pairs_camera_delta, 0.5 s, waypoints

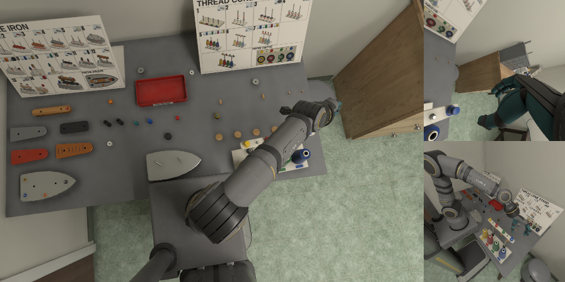R 334 -65 827, 28 41 87, 67 -73 13, 51, tips 13 8 104, 18 71 105, 4 71 105. Base. Camera 1095, 0 -20 -98

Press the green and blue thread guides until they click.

position x=-35 y=+15 z=+18 rotation rx=-6.0 ry=+10.7 rz=+21.6 grip=+1 thumb thumb_x=+0 thumb_y=+0 thumb_z=+0 index index_x=+0 index_y=+0 index_z=+0 middle middle_x=+0 middle_y=+0 middle_z=+0 | base forward=+0 left=+0 turn_left=+0.0
